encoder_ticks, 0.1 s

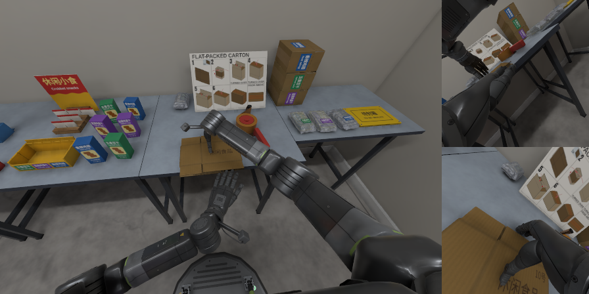R joints 58 5 -55 64 19 -72 47, 624 -13 816, -1 1 -100, 100 1 -1, 96, tips 15 -16 120, 21 106 124, 4 107 125, -13 107 122, -28 104 102. L joints 18 18 -70 111 -29 -60 61, 362 -71 756, 37 -20 -91, -84 36 -42, 29, tips 55 -104 74, 27 -143 97, 5 -152 104, -17 -143 99, -40 -123 85. Torso joints 285. Base. Head -6 46. Camera 94 -8 1373, 66 -7 -75, -11 -99 0
2704,2101,1422,2777,2266,1231,2582,96,15,-16,120,21,106,124,4,107,125,-13,107,122,-28,104,102,2257,2251,1248,3313,1722,1369,2741,29,55,-104,74,27,-143,97,5,-152,104,-17,-143,99,-40,-123,85,285,0,0,2048,1979,2570

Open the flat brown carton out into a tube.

2697,2104,1417,2781,2258,1237,2588,96,16,-16,120,21,106,124,4,106,125,-13,107,122,-28,104,102,2257,2251,1250,3314,1720,1369,2742,31,56,-104,74,27,-143,97,4,-156,98,-19,-146,96,-40,-123,85,285,0,0,2048,1979,2570
